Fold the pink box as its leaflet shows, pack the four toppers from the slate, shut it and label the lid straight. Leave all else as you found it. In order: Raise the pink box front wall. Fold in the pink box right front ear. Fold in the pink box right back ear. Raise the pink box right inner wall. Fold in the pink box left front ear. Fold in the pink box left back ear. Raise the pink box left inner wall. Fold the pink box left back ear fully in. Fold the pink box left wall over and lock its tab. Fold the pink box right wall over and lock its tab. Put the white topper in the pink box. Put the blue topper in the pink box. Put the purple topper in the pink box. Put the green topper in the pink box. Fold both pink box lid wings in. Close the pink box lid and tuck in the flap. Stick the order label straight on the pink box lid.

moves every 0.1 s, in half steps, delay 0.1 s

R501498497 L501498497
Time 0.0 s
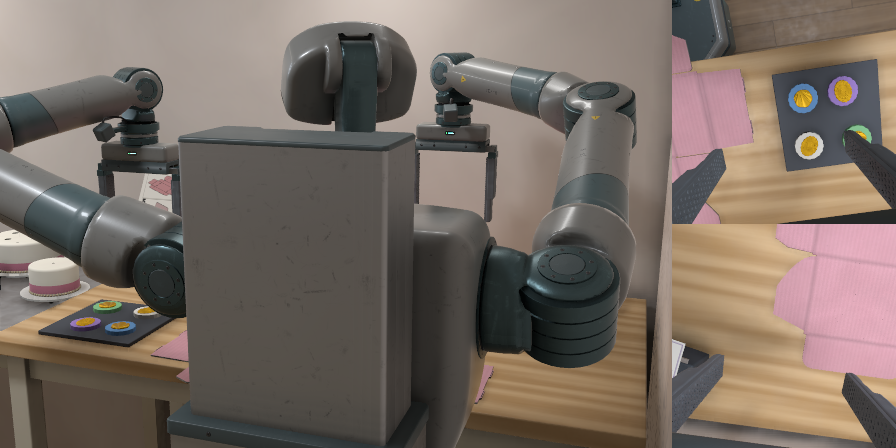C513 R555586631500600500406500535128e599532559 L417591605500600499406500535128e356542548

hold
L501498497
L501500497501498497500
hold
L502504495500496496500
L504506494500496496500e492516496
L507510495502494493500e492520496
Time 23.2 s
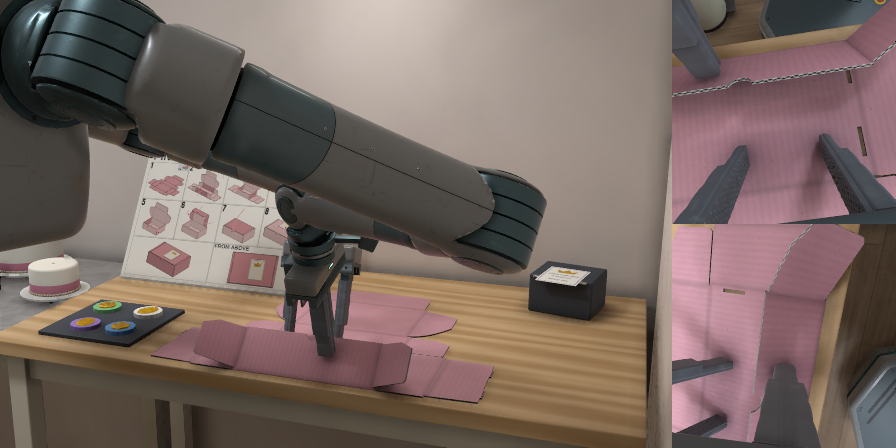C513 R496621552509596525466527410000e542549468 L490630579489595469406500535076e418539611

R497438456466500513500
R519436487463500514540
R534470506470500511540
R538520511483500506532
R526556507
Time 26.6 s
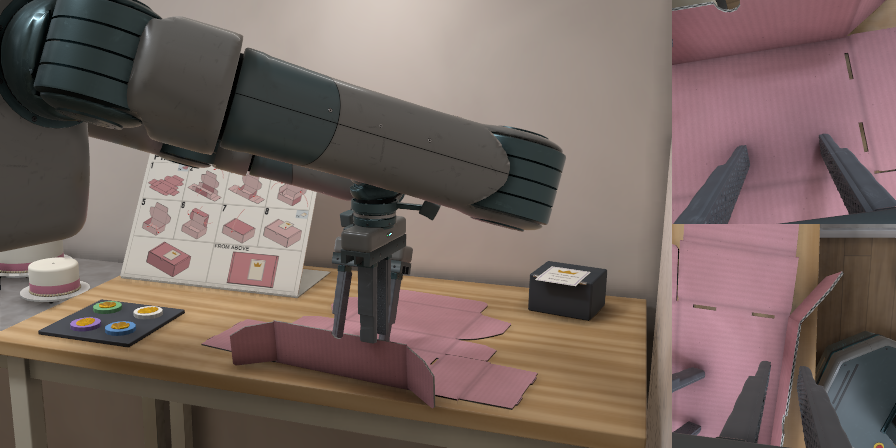C513 R515613547500600500452500412029e546538469 L510630583485595472412500548076e441540588

hold
R495472491500534500500
R490448480501570502470e508484482
R493452470505600507500
R499476464507610514500
R504500460509614518500
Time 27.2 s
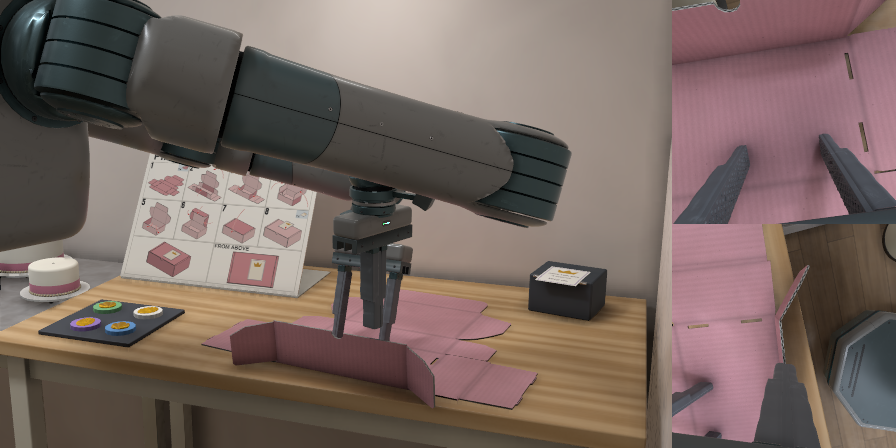C513 R514607544500600501427500432000e547536465 L510630583485595472412500548076e441540588

R510510458511616519500
R512514459512616521500
R515522460513614523500
R521544460514604527500e486522388
R529572464515586529500
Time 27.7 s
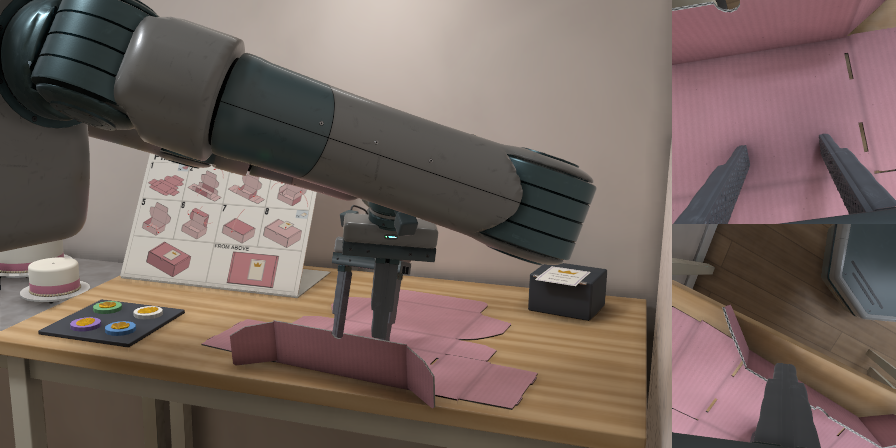C513 R516609536491599514401490509000e546541445 L510630583485595472412500548076e441540588

R538600469518556530500
R543612478519530527500
R556586485513510519500
R570546498
R573514518
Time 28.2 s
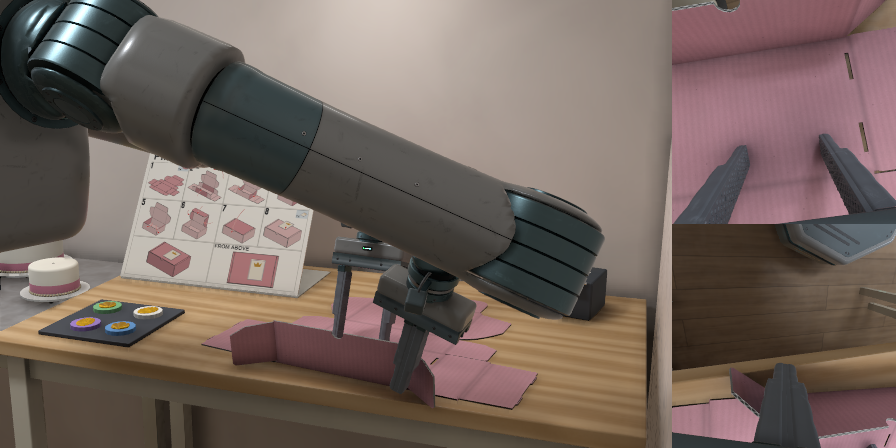C513 R524627529480593530417467545000e542547426 L510630583485595472412500548076e441540588

R567502537
R551500556498500501500
R534498568493498503500
R507500576486494507500
R484498578478490510500
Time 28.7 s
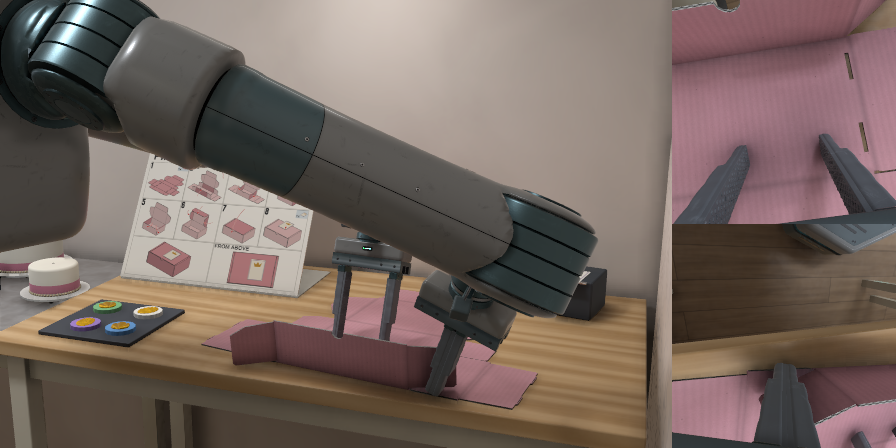C513 R537629537477593530417465545000e543549434 L510630583485595472412500548076e441540588

R459498569473488512500e499504635
R441498554471488515500
R435498533473490512500
R437498515478492510500
R449498502486494507500
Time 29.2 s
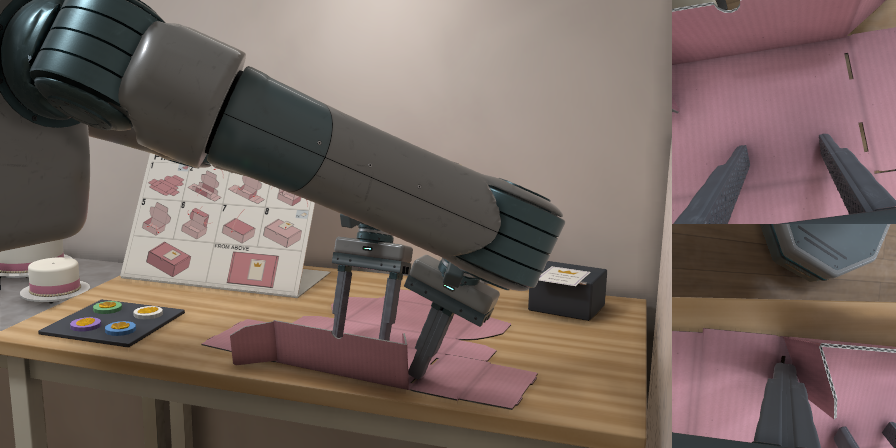C513 R529629550467594510417466544000e542550460 L510630583485595472412500548076e441540588

R461500493
R476500494
hold
R495500498
hold
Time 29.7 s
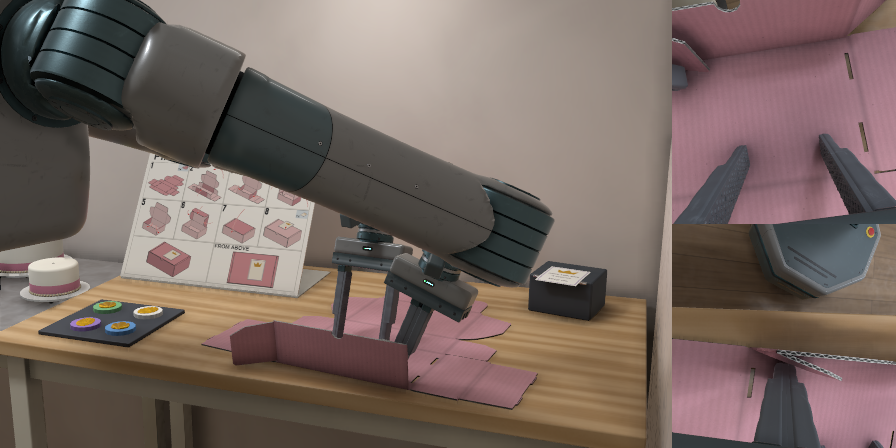C513 R522629549464593504417466544000e541551463 L510630583485595472412500548076e441540588

hold
R498500501
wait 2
R502498512
R509494524
R529490538
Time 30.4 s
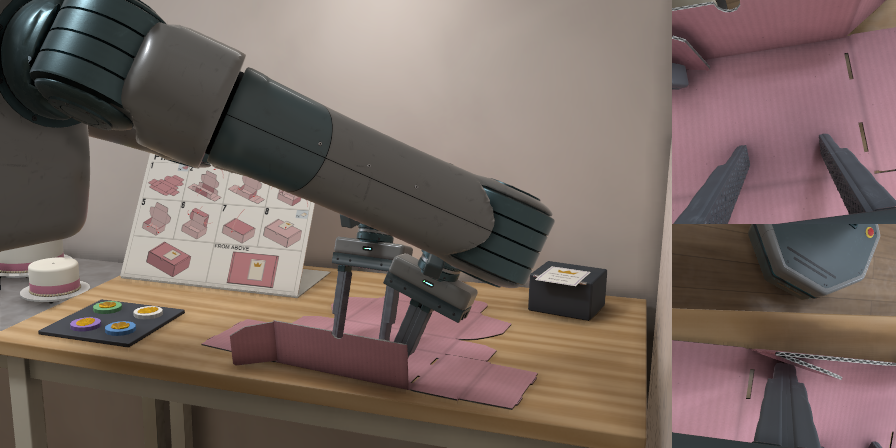C513 R522629549464593504417466544000e541551464 L510630583485595472412500548076e441540588

R550486549499502498500
R573482564501502491500
R586478575499502481500
R605478563498502471500e495460579
R622480546496504465500e497454567
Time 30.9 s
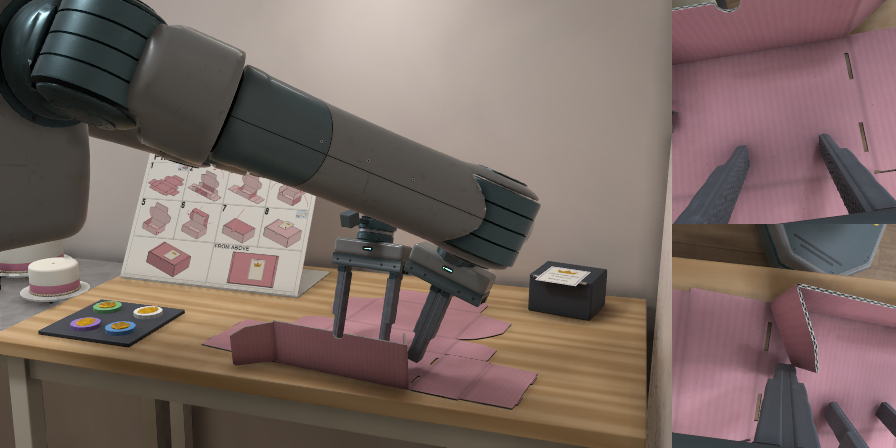C513 R533626561467594504416469545000e540549475 L510630583485595472412500548076e441540588

R635480529495504463500
R634484522495502463500
R626502517496502465500
R610522514497502469500
R571542508498500477500
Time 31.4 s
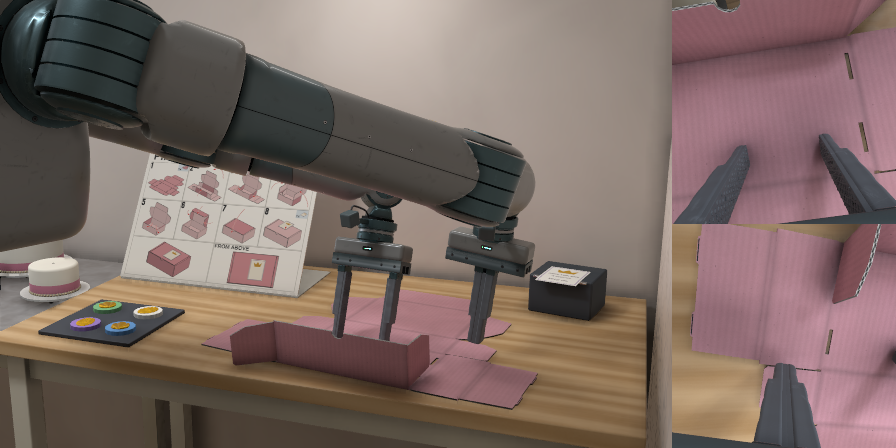C513 R559623568491600501412491547000e539540488 L510630583485595472412500548076e441540588

R534550506
R504542505
R493528505499500498500
R486512507
R484506508
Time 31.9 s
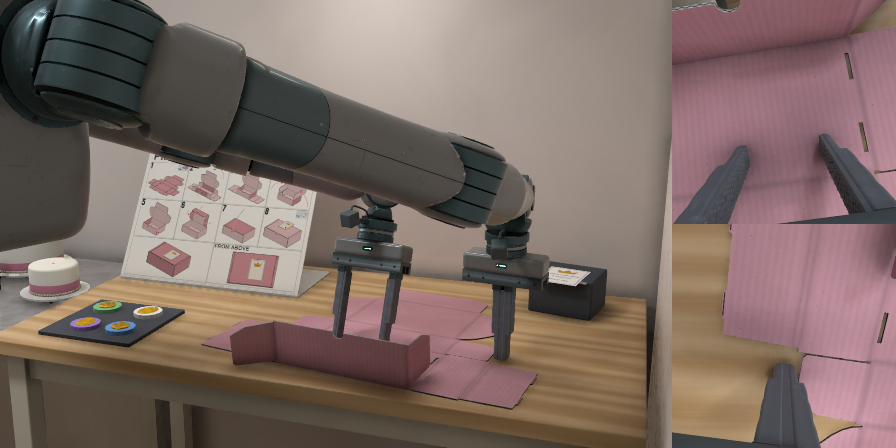C513 R568631570500600500412500547000e535543494 L510630583485595472412500548076e441540588

R486502507
R488502507
R491498505
R491494505
R489486506
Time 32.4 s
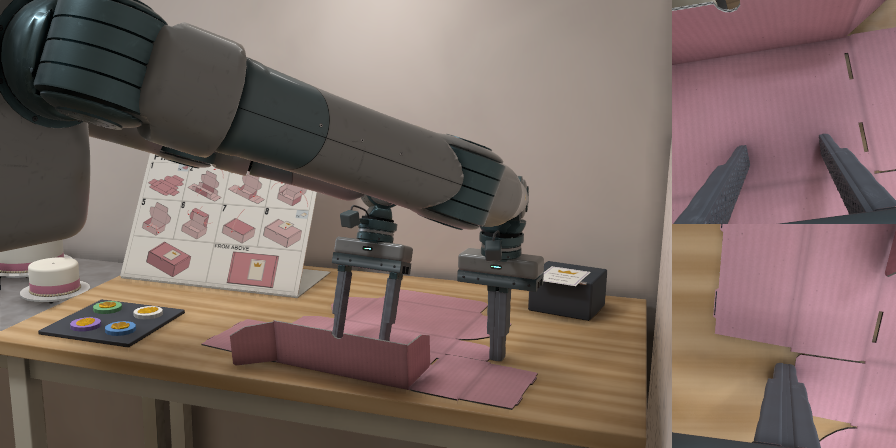C513 R566632570501600500412501547000e535543494 L510630583485595472412500548076e441540588

R489478506
R486470507
R482464509
R477458513e508476499
R470456516
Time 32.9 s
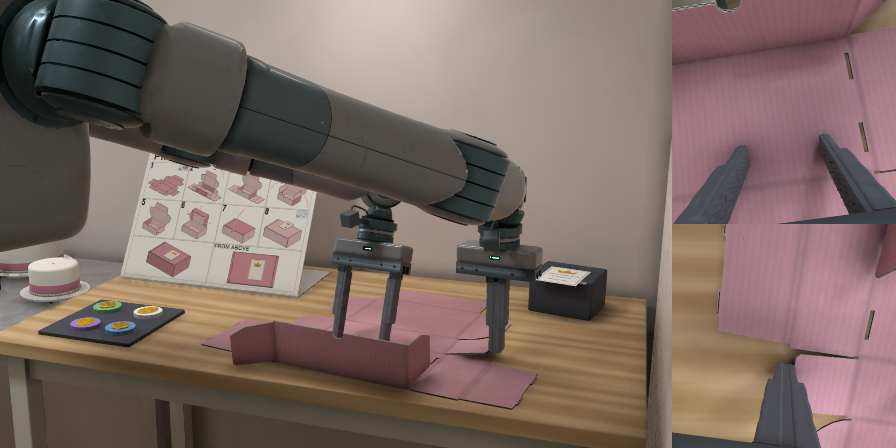C513 R566627571501600499412501547000e536541493 L510630583485595472412500548076e440540588

R461456521
R454460526
R445468529
R438476534
R432488536505500507500
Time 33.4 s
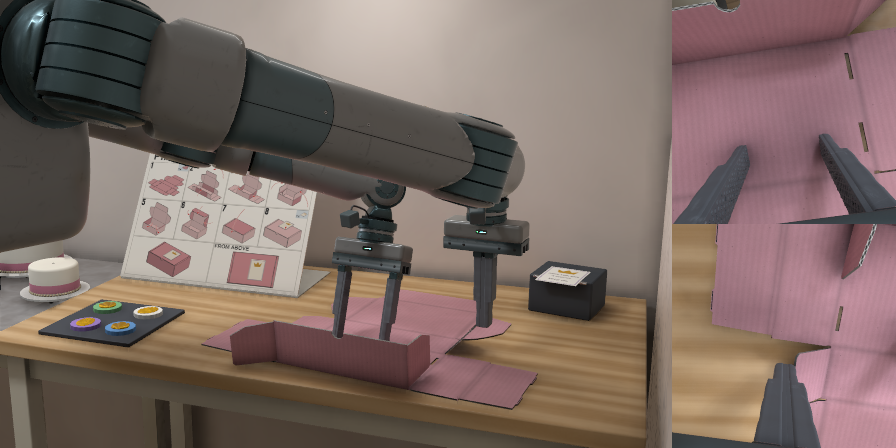C513 R560617574501600500412501547000e538536493 L510630583485595472412500548076e440540588

R440492533507500512500
R443504530512500521500 L492524495
R445518529514500527500
R448532528516500530500
R456542525516500530500
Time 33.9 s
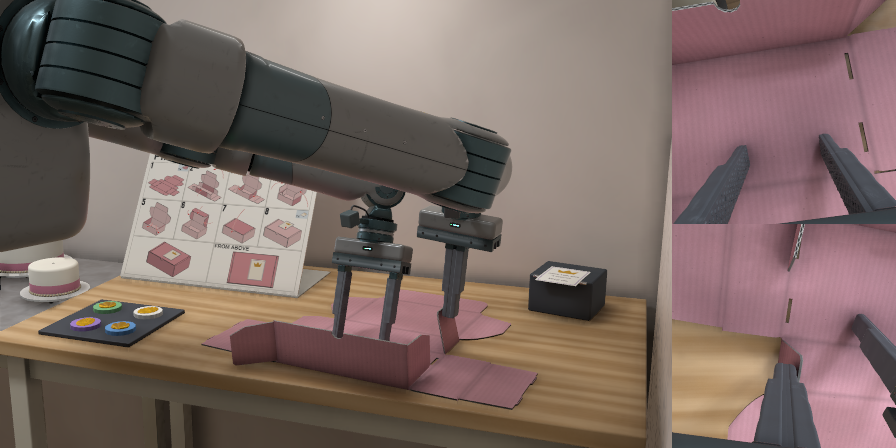C513 R547617581491599505412490547000e536539495 L510630583485595472412500548076e441540588

R468546518518500530500
R480548510516500526500
R491542503511500517500
R498534501
R500526500
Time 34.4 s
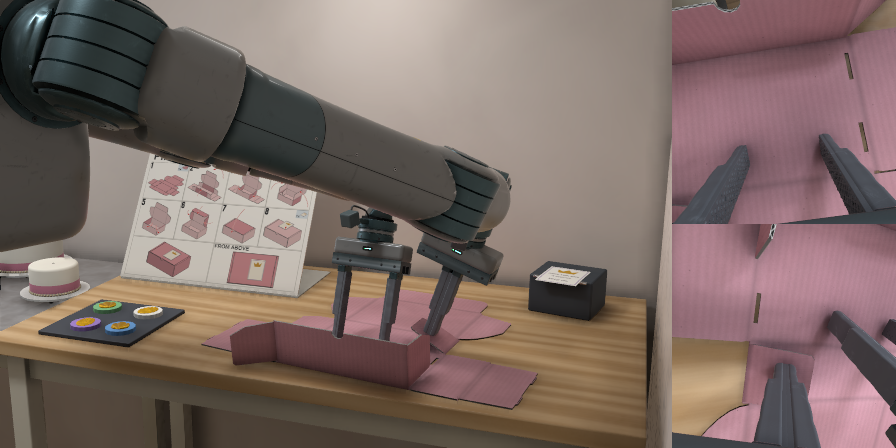C513 R540626584471594516417467544000e533548494 L510630583485595472412500548076e441540588

R502520499
hold
hold
R502506499
hold
hold
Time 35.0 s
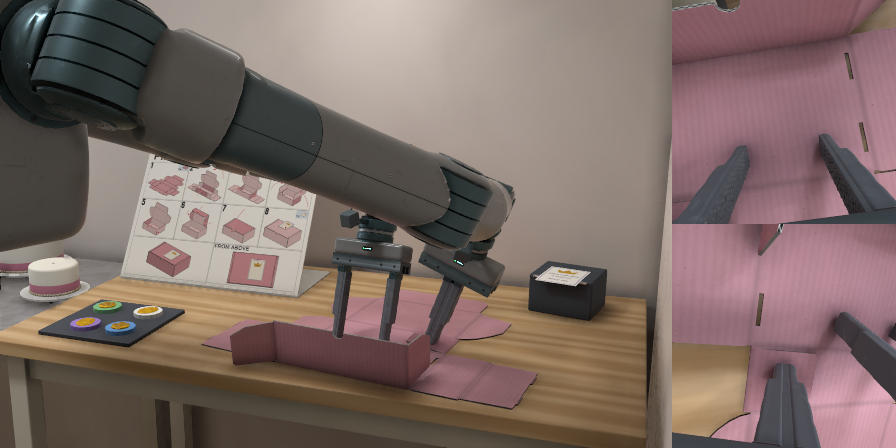C513 R540629584470594517417466544000e531549495 L510630583485595472412500548076e441540587

R511484494496500495500
R521462488494500489500e518468496
R541446478489500483500
R556446468487500477500
R572462458486500475500
R581478448486500475500
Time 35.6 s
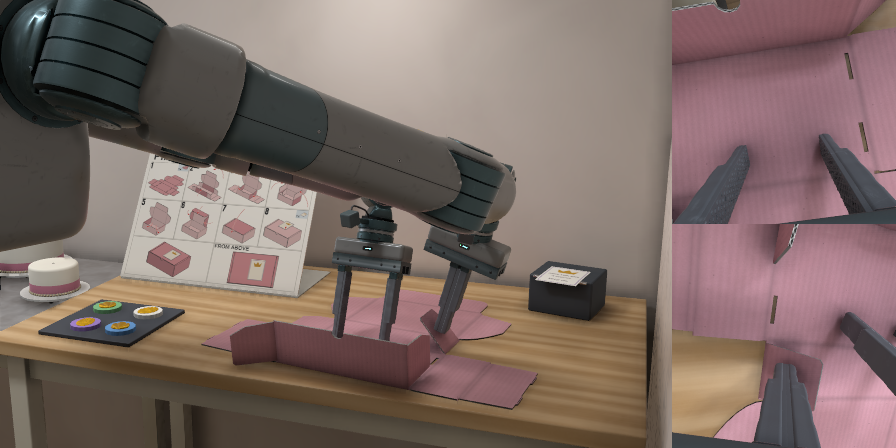C513 R546622581478597512415475546000e535543493 L510630583485595472412500548076e441540588

R577490426488500479500
R567498400490500485500
R558504382493500488500e539494404
R556506375494500489500e537490392
R552506376495500491500
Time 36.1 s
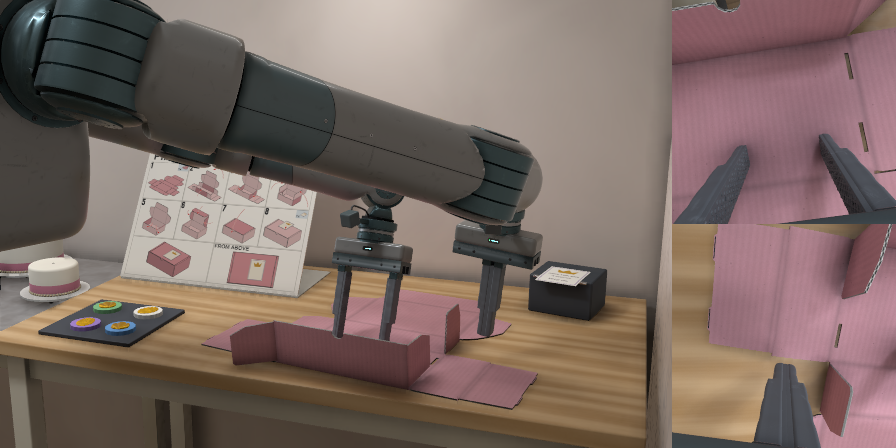C513 R562620565493600504412492547000e542539481 L510630583485595472412500548076e441540588

R551508379495500491500
R549524390495500491500
R546542406495500493500
R528554438
R511556472
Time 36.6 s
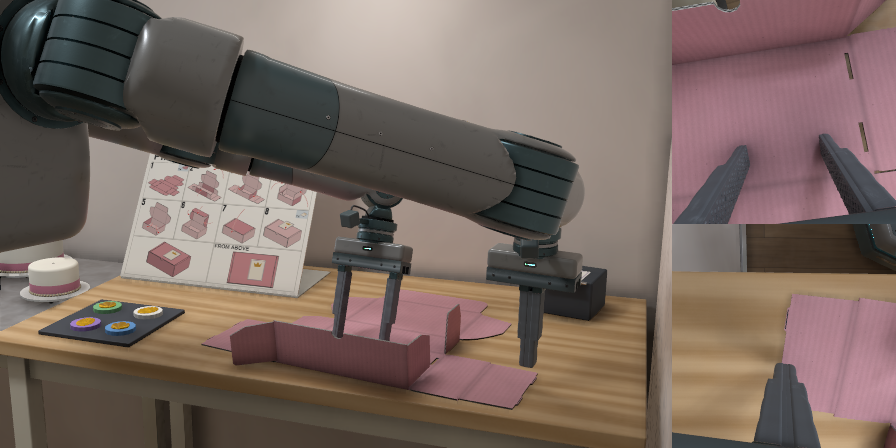C513 R573623540499600501412499547000e547539460 L510630583485595472412500548076e441540588

R496542495
R491526505
R488510509
R484504508
R484502508
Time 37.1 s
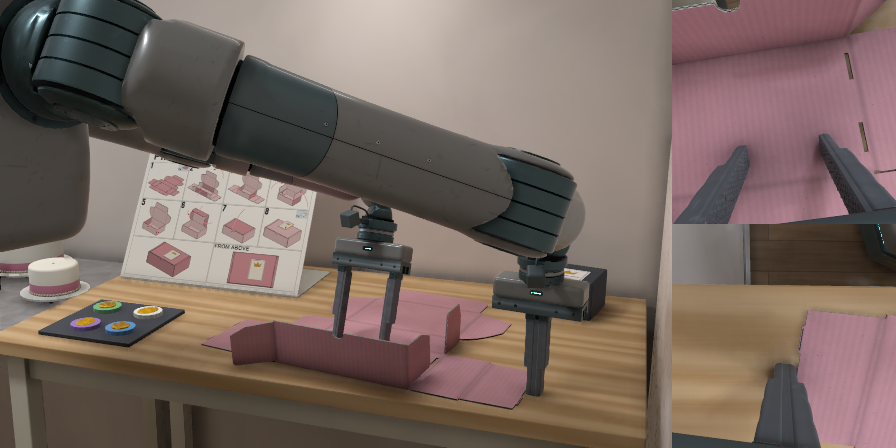C513 R574632537500600500412500547000e546542459 L510630583485595472412500548076e441540588

hold
R488498507
R488494507
R488486507
R488478507
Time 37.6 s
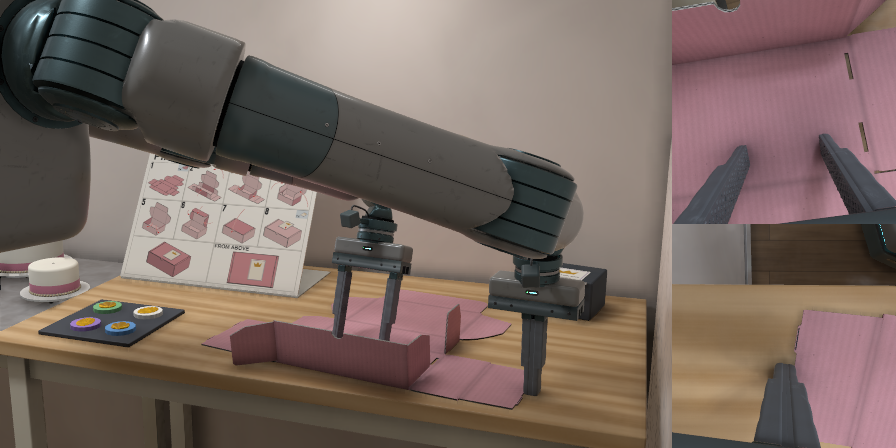C513 R573631537501600500412501548000e546543459 L510630583485595472412500548076e440540588

R484470508
R480464510
R475458514e507478502
R468454518
R459456522
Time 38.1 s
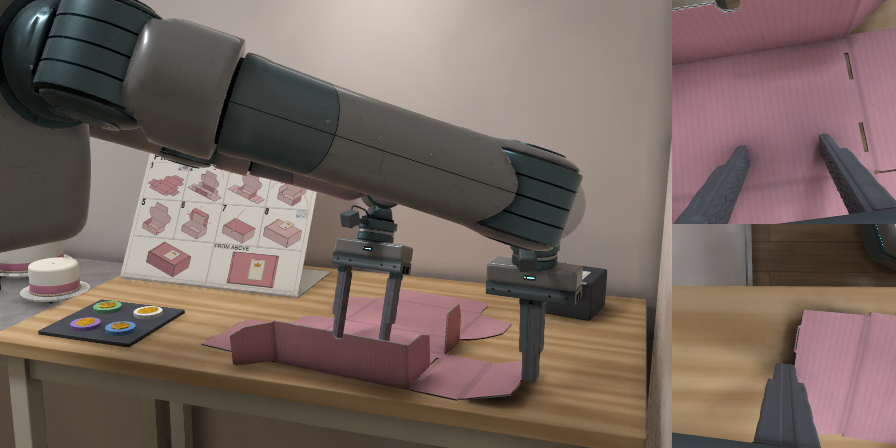C513 R572625538502600500412502548000e547540458 L510630583485595472412500548076e440540588

R450458527
R444466532
R436476535
R432488536503498509500
R436494535507500512500
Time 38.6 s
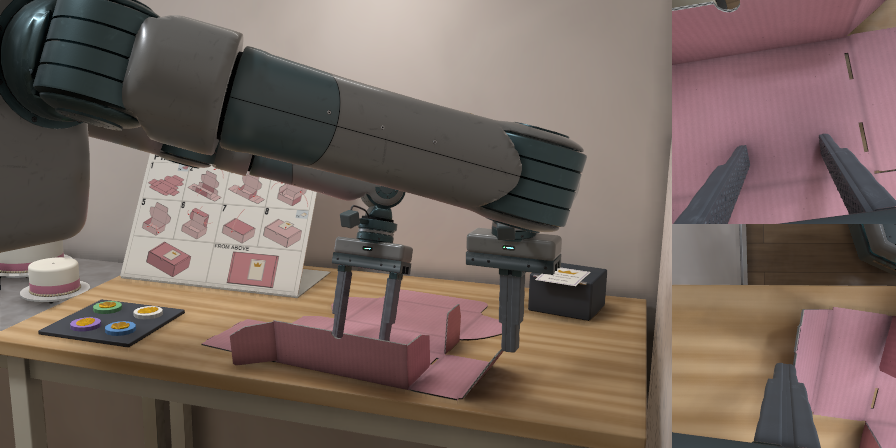C513 R563616542501600500412501547000e548536460 L510630583485595472412500548076e441540588

R440504533509500518500
R442516532511500519500
R447528530512500521500
R452534526512500521500
R461540521509500518500
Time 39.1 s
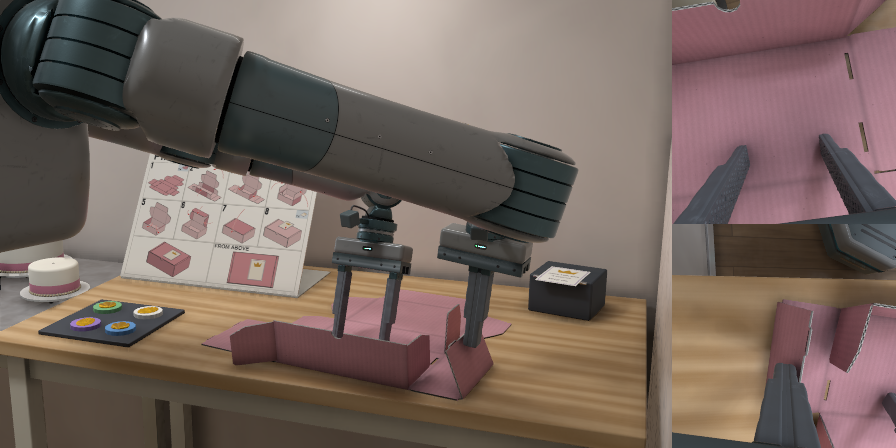C513 R551617549490599506412488547000e546540462 L510630583485595472412500548076e441540588

R468542518507500514500
R475542514503500507500
R479542512500500500500
R482538509498500494500e492512520
R486532507497500491500
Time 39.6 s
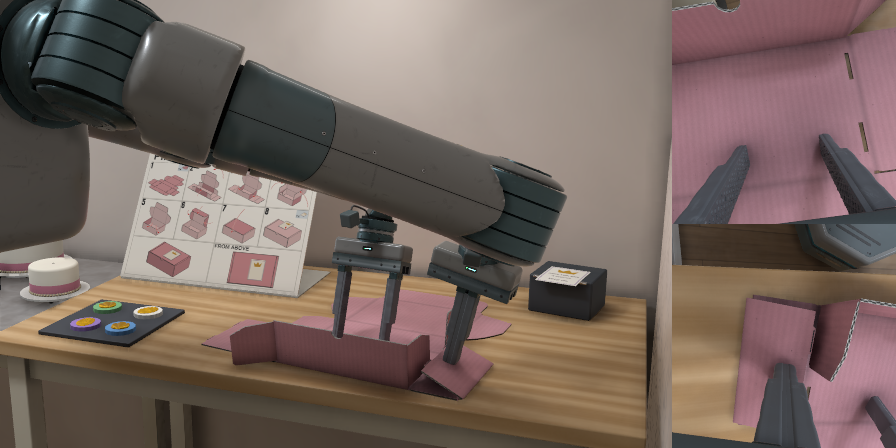C513 R544626553481598510414478546000e544546463 L510630583485595472412500548076e441540588

R491520505
hold
hold
hold
hold
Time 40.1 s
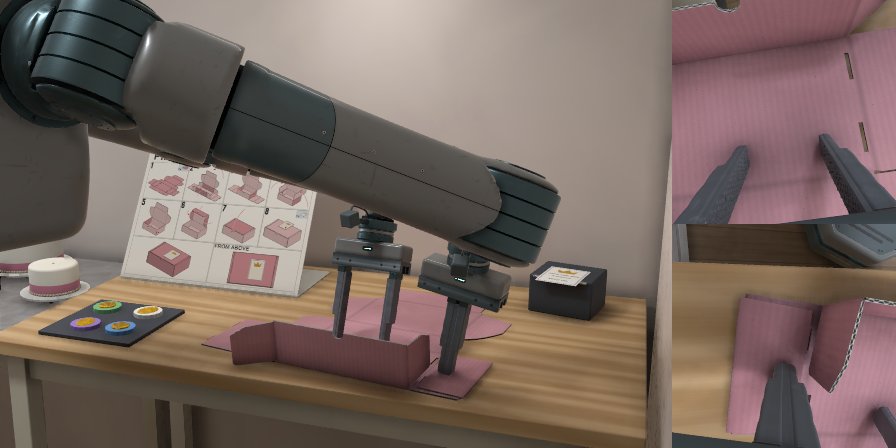C513 R543630553485599509413483547000e543546465 L510630583485595472412500548076e441540588

R507478495501500504500
R517452489502500506500
R539430479498500501500
R555422471495500491500
R568426464489500483500
R565430467489500476500 L492520496
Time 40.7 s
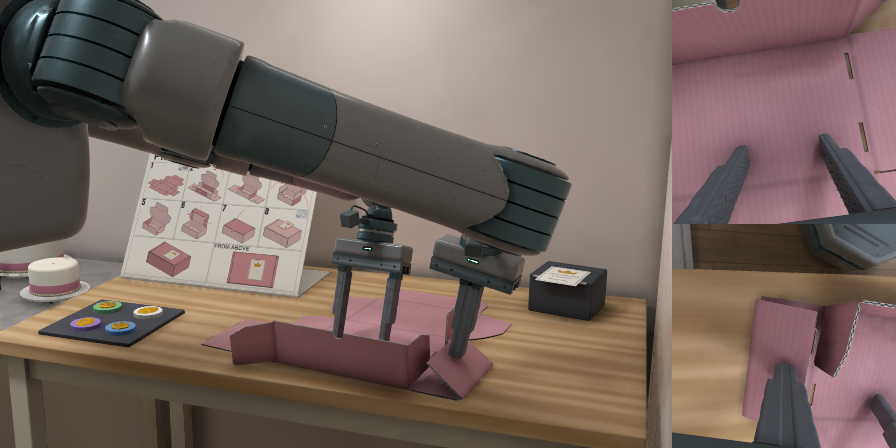C513 R548620551485599508413483547000e545542462 L510630583485595472412500548076e441540587

R526424497497500474500 L496496500
R485420529505502473500 L498470505500500500460e497480514
R454438547509502479500 L491448505503500497460e476462550
R445462546510500486500e499490526 L482432503507500491460
R443482541508500493500e496498525 L471432498508498486464
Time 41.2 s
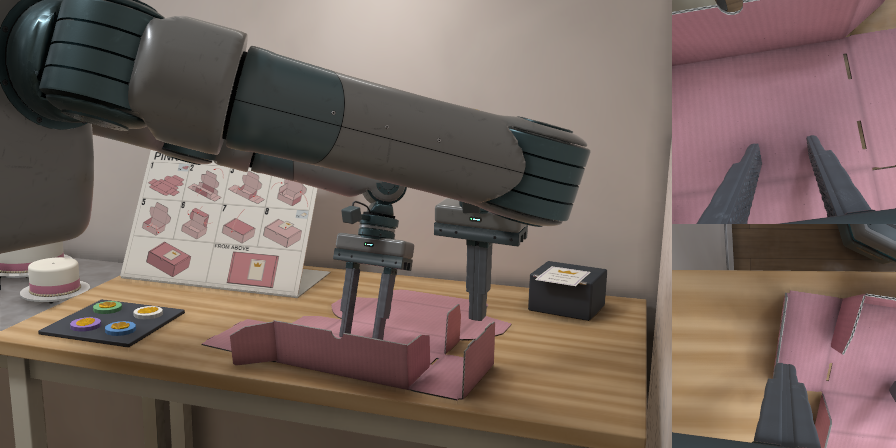C513 R553605551503600507412499548000e548534461 L511627583485595472412500548036e439537591

R446492537509500495500 L468436495507498485500
R446498537507500497540 L469440492507498485500
R440506544507500497540 L460438485510498481500
R432512551507500497540 L450436476511498479500
R423518557509500495540 L437434468514498475500
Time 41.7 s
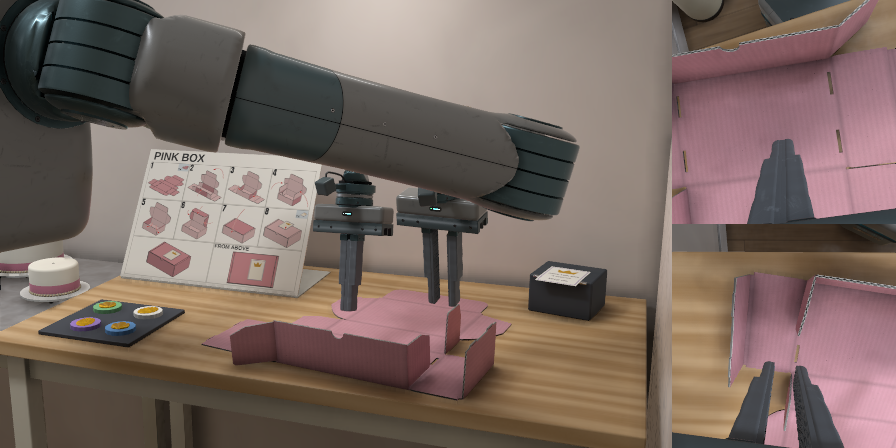C513 R541603560507599513412500548036e547534466 L505614582496598479412506547000e425527609

R421536562505500496540 L422450450514496475500
R421560564502500499525 L408470430514496474500
R432590559e459552573 L397488413515494471500
R450614549498500501500e457558561 L390500405514494469500
R470610535 L392528410512494470500
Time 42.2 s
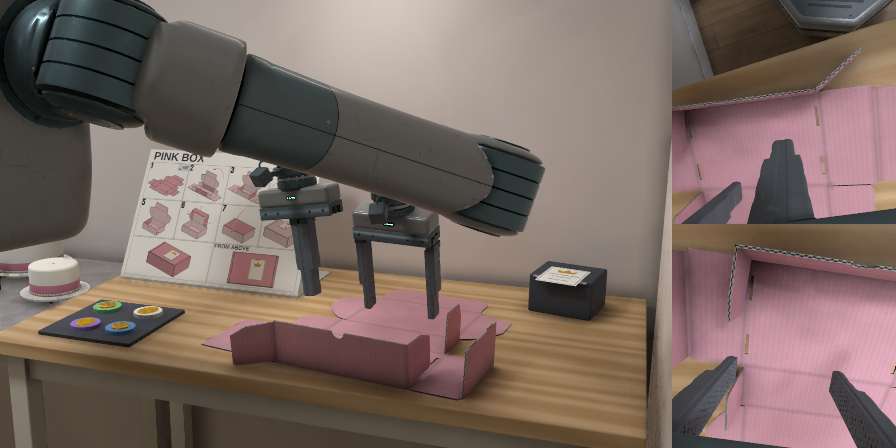C513 R525613572509598516412500548100e541542479 L489604571515598491413518546000e409520622

R485586518 L404568427509496473500
R496558508 L428608454506496476500e450610497
R501540504 L453636483503498480500e445620489
R501530502 L464620511501498485500e435590498
R501524502 L464574541
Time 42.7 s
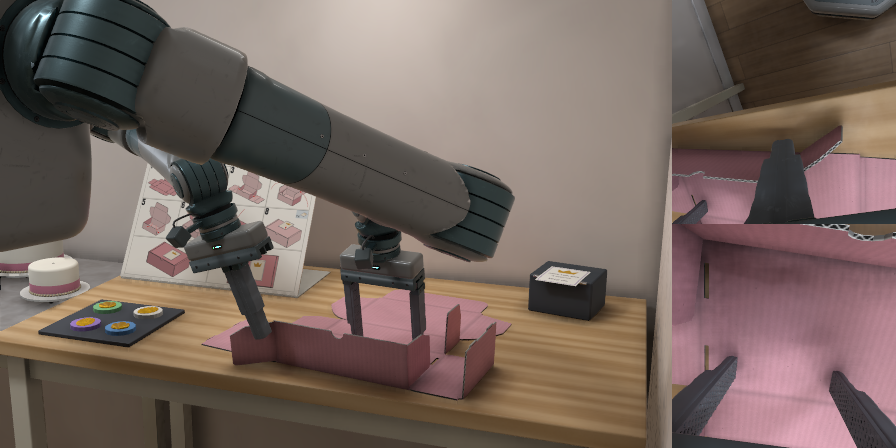C513 R522630577508598515412500548099e535551485 L471620558535594499416531545000e398536624

R501526502 L470530562
L486508576
L510502577497502503500
L532500574495502504500e489458517
L553498557488506507500e518454508
